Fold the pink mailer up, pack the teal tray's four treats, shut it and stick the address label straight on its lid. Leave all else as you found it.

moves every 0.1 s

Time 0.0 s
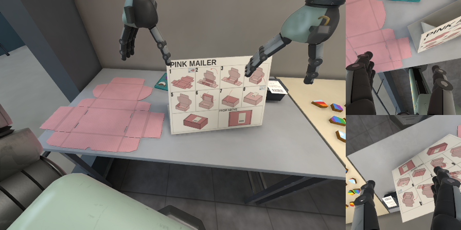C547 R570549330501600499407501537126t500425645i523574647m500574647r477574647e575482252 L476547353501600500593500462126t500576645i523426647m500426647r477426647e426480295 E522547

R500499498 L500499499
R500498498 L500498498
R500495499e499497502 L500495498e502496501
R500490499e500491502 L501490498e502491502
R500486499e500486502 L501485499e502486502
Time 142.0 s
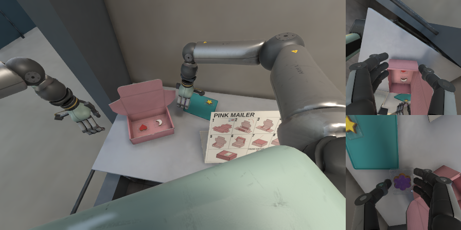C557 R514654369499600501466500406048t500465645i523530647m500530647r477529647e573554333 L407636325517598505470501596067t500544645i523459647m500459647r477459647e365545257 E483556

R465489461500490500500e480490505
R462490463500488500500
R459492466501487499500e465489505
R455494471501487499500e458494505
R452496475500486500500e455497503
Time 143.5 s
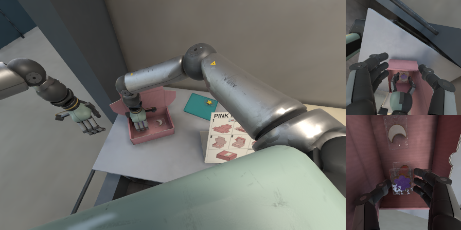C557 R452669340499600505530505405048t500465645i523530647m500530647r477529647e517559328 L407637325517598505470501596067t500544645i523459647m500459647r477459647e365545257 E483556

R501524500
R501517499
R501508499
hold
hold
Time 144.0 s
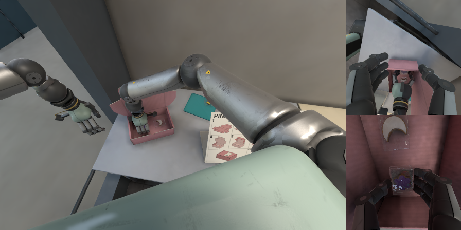C557 R452677340498600505530505405048t500464645i523530646m500530647r477529647e516565327 L407637325517598505470501596067t500544645i523459647m500459647r477459647e365545257 E483556

Rt500505500i500498500m500497500r500497500
R501499500t500499500i500499500m500499500r500499500
Ri500501500m500501500r500501500
hold
Rt500500499i500502500m500502500r500502500
Rt500499500
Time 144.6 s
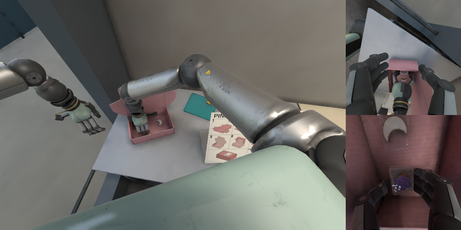C557 R452677340498600505529505405051t500462645i523532647m500531647r477531647e516565326 L407637325517598505470501596067t500544645i523459647m500459647r477459647e365545257 E483556

Rt500497500i500503500m500503500r500503500
hold
Rt500498500i500504500m500504500r500503500
R502499500t500501500r500504500
Ri500502500
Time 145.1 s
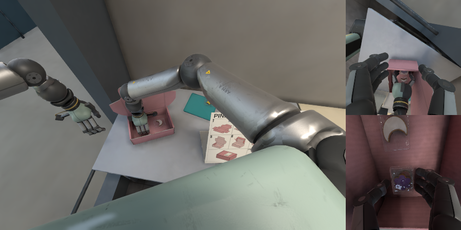C557 R452677340498600505529505405057t500460645i523535647m500535647r477534647e516565326 L407637325517598505470501596067t500544645i523459647m500459647r477459647e365545257 E483556

hold
hold
R502486499t500497500i500504500m500504500r500504500
R502472499t500496500i500505500m500506500r500505500
R502459498i500505500r500505500
R505453497t500497500
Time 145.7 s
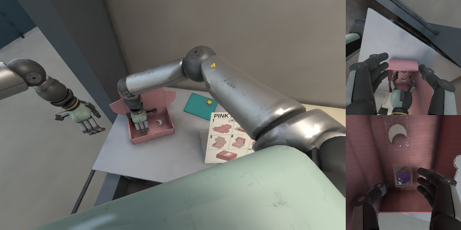C557 R452667340498600505529505405064t500459645i523540647m500540647r477540647e518558329 L407637325517598505470501596067t500544645i523459647m500459647r477459647e365545257 E483556

R517458500500501500500
R531470504499504499500
R543486508499506500500
R549498510499506500500
R552504510499506500500
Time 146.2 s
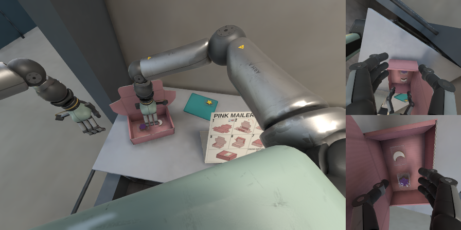C557 R469654344499600505522505403066t500457645i523541647m500541647r477541647e537550335 L407637325517598505470501596067t500544645i523459647m500459647r477459647e365545257 E483556

R552505509499507500500
R551505510499507500500
R551505511499506499500
R551504513499506499500
R550504515499507500500e539498496
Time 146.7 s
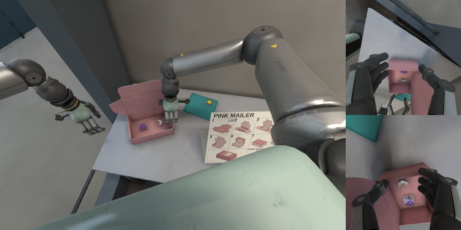C557 R496657350500600503510503401066t500457645i523541647m500541647r477541647e561551336 L407637325517598505470501596067t500544645i523459647m500459647r477459647e365545257 E483556

R549504519500507500500e536497495
R547504521500507500500
R546503523499507500500
R545504525499506500500
R544504528500506500500
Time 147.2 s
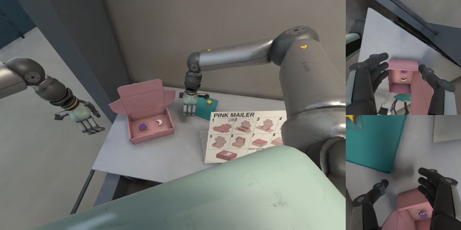C557 R521658362500600502498502400066t500457645i523541647m500541647r477541647e579550332 L407636325517598505470501596067t500544645i523459647m500459647r477459647e365545257 E483556

R542504530500506500500
R541503531499507500500
R540503531499507500500e503502500
R540504531500506500500e500502500
R540503531500506500500e497504500
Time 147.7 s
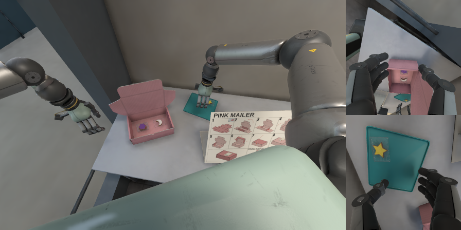C557 R543661380500600500486500401066t500457645i523541647m500541647r477541647e585551330 L407636325517598505470501596067t500544645i523459647m500459647r477459647e365545257 E483556

R541503531500506499500e492507503
R537503529500506499500e487508504
R523502517500504500500
R507499505
hold
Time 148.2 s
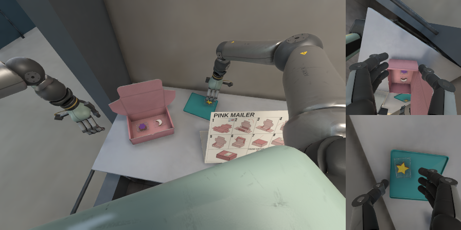C557 R558663391500600499478499402066t500457645i523541647m500541647r477541647e583553330 L407636325517598505470501596067t500544645i523459647m500459647r477459647e364545257 E483556

hold
hold
hold
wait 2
R499499498
hold
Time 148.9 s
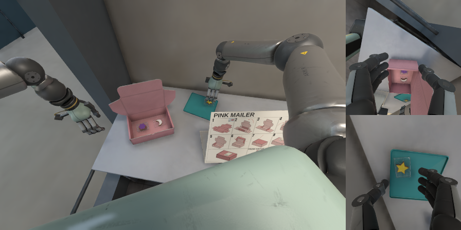C557 R558662391500600500478500402066t500457645i523541647m500541647r477541647e583553330 L407636325517598505470501596067t500544645i523459647m500459647r477459647e364545257 E483556

hold
hold
R502514496502500499500
R504529494504500499500
R505532493504500499500
R503525495503500500500
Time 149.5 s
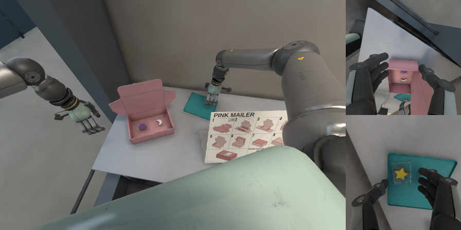C557 R559672390501600504478504403066t500457645i523541647m500541647r477541647e584558329 L407636325517598505470501596067t500544645i523459647m500459647r477459647e364545257 E483556

R501519497502500500500
R500513498
R499507499
R500501499
hold
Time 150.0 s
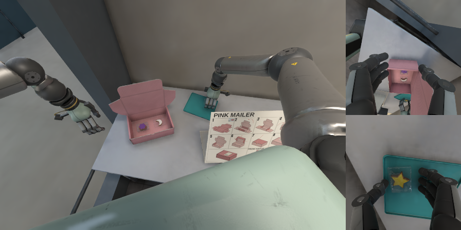C557 R559678390501600505478505403067t500457645i523541647m500541647r477541647e583562330 L407636325517598505470501596067t500544645i523459647m500459647r477459647e365545257 E483556

hold
R500501498t500504500i500496500m500497500r500497500
R500501497499500500500t500505500i500495500m500495500r500495500
R500501496497500501500
R500502496496500501500t500505500i500495500m500495500r500495500
R499503494495500501500i500495500m500495500r500495500
R499504493495500501500i500495500m500495500r500495500
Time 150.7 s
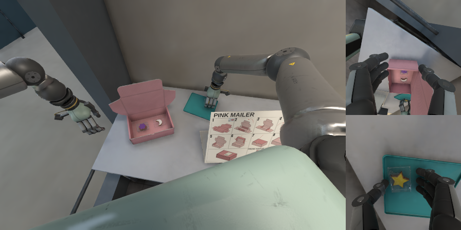C557 R559678389500600502477502403061t500457645i523535647m500536647r477536647e582562330 L407636325517598505470501596067t500544645i523459647m500459647r477459647e365545257 E483556

Ri500495500m500495500r500495500
R500505493i500495500m500495500r500495500
Ri500495500m500495500r500495500
Rt500499500i500495500m500495500r500495500
Rt500497500i500495500m500495500r500495500
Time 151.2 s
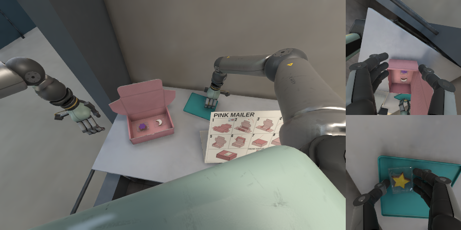C557 R559679388500600499478499403051t500460645i523529647m500529647r477529647e581563330 L407636325517598505470501596067t500544645i523459647m500459647r477459647e365545257 E483556

Ri500495500m500495500r500495500
Ri500495500m500495500r500495500
Ri500495500m500495500r500495500
Ri500495500m500495500r500495500
Rt500502500i500499500m500499500r500499500
Rt500506500r500499500
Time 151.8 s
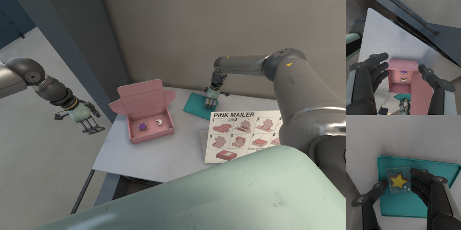C557 R559679388500600498478498403050t500457645i523524647m500524647r477525647e581563330 L407636325517598505470501596067t500544645i523459647m500459647r477459647e365545257 E483556

Rt500510499i500498499m500498499r500498499
Rt500511499i500496499m500496499r500496499
Rr500495499
R501499498t500510499i500494499m500494499r500494499
R501495498
R501485499
R499473498
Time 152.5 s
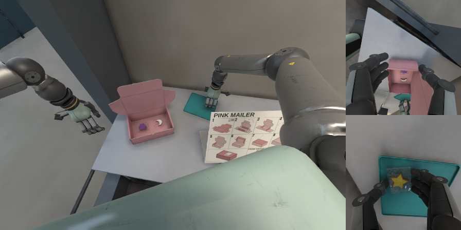C557 R559677387500600498478498403048t500459645i523524647m500524647r477524647e582561330 L407636325517598504470501596067t500544645i523459647m500459647r477459647e364545257 E483556

R492462494500499500500
R485458489500497500500
R472469482501495500500e504479499
R461484475501494500500
R456492471500493500500
